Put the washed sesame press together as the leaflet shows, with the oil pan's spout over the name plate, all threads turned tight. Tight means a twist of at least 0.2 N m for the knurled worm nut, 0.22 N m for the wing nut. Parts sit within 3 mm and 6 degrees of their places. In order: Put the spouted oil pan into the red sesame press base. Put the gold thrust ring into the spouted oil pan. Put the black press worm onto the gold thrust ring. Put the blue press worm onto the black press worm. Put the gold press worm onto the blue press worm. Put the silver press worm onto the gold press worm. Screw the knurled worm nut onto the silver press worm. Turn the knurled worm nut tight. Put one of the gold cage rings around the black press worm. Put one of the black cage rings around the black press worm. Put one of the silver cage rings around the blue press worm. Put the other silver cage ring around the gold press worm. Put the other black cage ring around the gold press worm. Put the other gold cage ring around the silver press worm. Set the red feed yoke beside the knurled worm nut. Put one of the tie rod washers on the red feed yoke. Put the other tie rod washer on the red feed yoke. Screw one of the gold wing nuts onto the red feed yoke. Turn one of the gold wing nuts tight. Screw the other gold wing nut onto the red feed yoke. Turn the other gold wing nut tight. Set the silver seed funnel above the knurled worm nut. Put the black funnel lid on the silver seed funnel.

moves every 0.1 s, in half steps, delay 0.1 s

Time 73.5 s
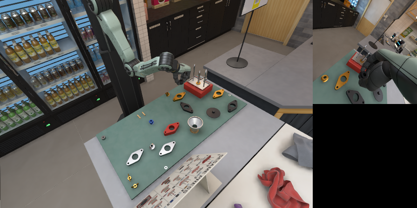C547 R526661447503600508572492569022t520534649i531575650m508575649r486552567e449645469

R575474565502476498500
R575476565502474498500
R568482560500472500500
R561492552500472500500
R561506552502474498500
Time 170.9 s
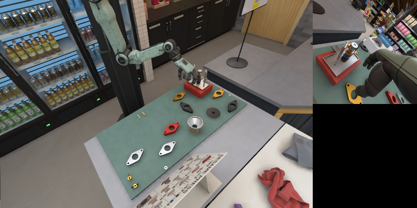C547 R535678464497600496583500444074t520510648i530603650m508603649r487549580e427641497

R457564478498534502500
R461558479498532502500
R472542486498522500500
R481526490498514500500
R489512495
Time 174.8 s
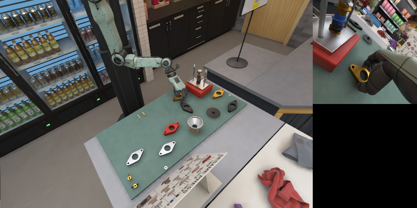C547 R523708458495600496561500421049t519521648i530589650m508589649r487549573e420641499

R500480500
R506452501r500501497
R513422506
R519412510500486500500
R526424513500462500500r500501499
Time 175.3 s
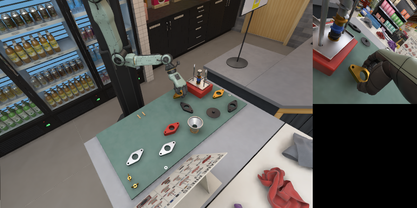C547 R524698459495600496561500421049t519521648i530589650m508589649r487550569e420641499

R532430516500448500500
R541424519500444500500
R547418522500442500500
R548418524500442500500
R548418524502442500500
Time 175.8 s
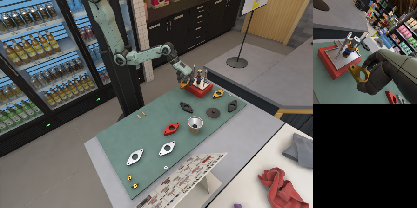C547 R534678464497600493590500457049t519521648i530589650m508589649r487551568e425641497

R547416522502442500500
R545418522502442500500
R545418522502444500500
R543430521502444500500
R541448521502442500500
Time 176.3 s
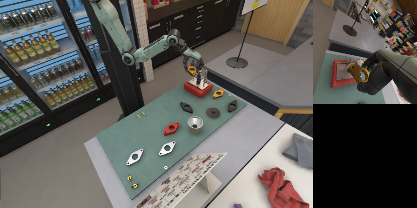C547 R547656470501600493599500511049t519521648i530589650m508589649r487551568e444637491

R541472521502444500500
R547492522502446500500
R543504521502456500500
R528508514502470500500
R513506508502484500500
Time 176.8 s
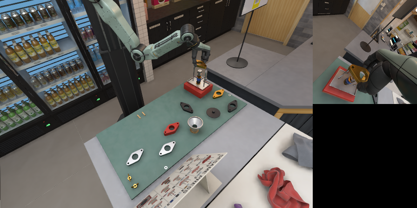C547 R559650476504600494581500558049t519521648i530589650m508589649r487551568e461628484

hold
R498496500500498500500
hold
hold
hold
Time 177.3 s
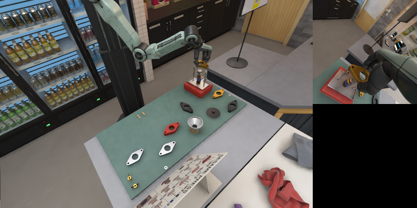C547 R561651477504600495576500565049t519521648i530589650m508589649r487551568e464627483

hold
hold
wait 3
R498496500
Rt505540488
hold
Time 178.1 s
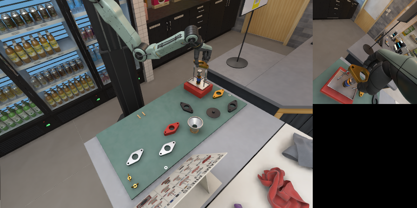C547 R561651477504600495576500565049t519521648i530589650m508589649r487551568e463627483

hold
R498498500
R498502500
R498506500
R498506500498502500500
